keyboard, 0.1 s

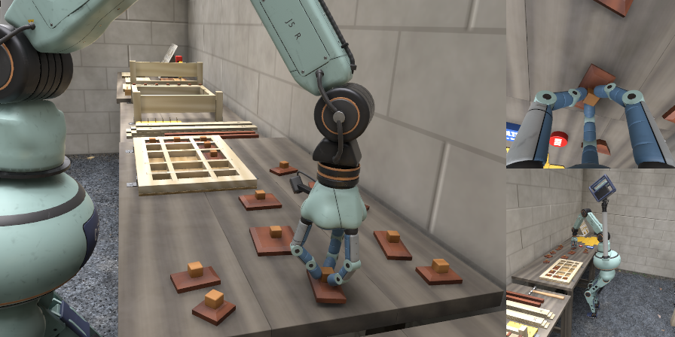R 129 354 572, 0 100 0, 100 0 5, 15, tips 0 -14 143, 15 6 144, -15 7 144. Base. Camera 388, 1 32 95, 100 -4 0

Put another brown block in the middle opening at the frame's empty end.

> r12 x15 index 0 1 -1
